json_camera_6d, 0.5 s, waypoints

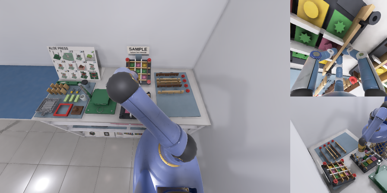R -74 -22 832, 2 41 91, 3 -91 41, 15, tips 0 -13 146, 13 11 147, -13 11 147. Base. Head 1 57. Camera 735, 0 -54 -84
{"arm": {"position": [-0.074, -0.022, 0.832], "rotation": [-0.999, -0.019, 0.027, 0.028, -0.910, 0.413], "gripper": 0.015, "thumb": [0.000, -0.013, 0.146], "index": [0.013, 0.011, 0.147], "middle": [-0.013, 0.011, 0.147]}, "base": [0.000, 0.000, 0.000], "head": [0.024, 0.994]}

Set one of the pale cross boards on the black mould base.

{"arm": {"position": [-0.074, -0.026, 0.829], "rotation": [-0.999, -0.019, 0.027, 0.028, -0.910, 0.413], "gripper": 0.021, "thumb": [0.000, -0.013, 0.146], "index": [0.017, 0.012, 0.147], "middle": [-0.018, 0.011, 0.147]}, "base": [0.000, 0.000, 0.000], "head": [0.024, 0.994]}
